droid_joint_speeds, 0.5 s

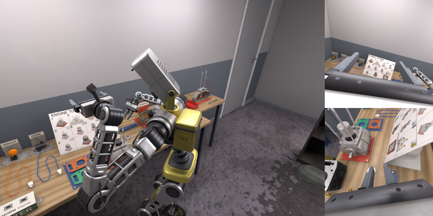R joints 28 50 -20 93 -86 79 -64, 477 -243 159, 20 69 -69, 98 -20 8, 26. L joints 45 65 38 135 -83 87 28, 304 289 587, 89 -45 -7, -45 -89 3, 110. Torso joints 415. Base. Camera -195 778 893, 30 -83 -47, -93 -36 4

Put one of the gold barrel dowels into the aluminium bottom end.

[0.14, -0.10, -0.21, -0.48, -0.52, -0.08, 0.30, 0.76, 0.00, 0.00, 0.00, 0.00, 0.00, 0.00, 0.00, 0.00, 0.000, 0.000, 0.000, 0.000]
